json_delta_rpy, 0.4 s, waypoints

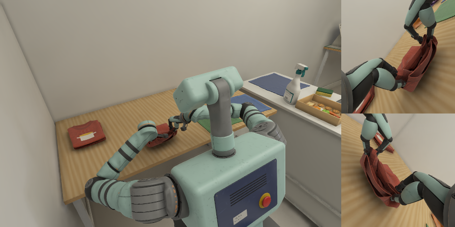R 544 -72 860, 18 8 -98, 91 36 20, 1, tips 13 30 105, 18 44 106, 1 44 105. L 540 59 861, 19 -6 -98, -93 31 -20, 0, tips 14 -31 105, 18 -44 106, 3 -40 104. Base. Camera -204 331 1523, 74 -39 -55, -49 -87 -4

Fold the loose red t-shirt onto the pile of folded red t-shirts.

{"right": {"position": {"x": 22.7, "y": -0.6, "z": 38.6}, "rotation": {"roll": 2.4, "pitch": -6.8, "yaw": -0.1}, "grip": 0.00, "thumb": {"thumb_x": 4.6, "thumb_y": 36.6, "thumb_z": -20.4}, "index": {"index_x": -2.9, "index_y": -24.5, "index_z": -13.7}, "middle": {"middle_x": 2.6, "middle_y": -11.8, "middle_z": -7.0}}, "left": {"position": {"x": 23.9, "y": 0.2, "z": 38.4}, "rotation": {"roll": -2.4, "pitch": -7.0, "yaw": 0.1}, "thumb": {"thumb_x": 4.0, "thumb_y": -35.3, "thumb_z": -19.9}, "index": {"index_x": -2.3, "index_y": 23.8, "index_z": -13.2}, "middle": {"middle_x": 0.6, "middle_y": 8.3, "middle_z": -5.3}}, "base": {"forward": 0.1, "left": 0.0, "turn_left": 0.0}}
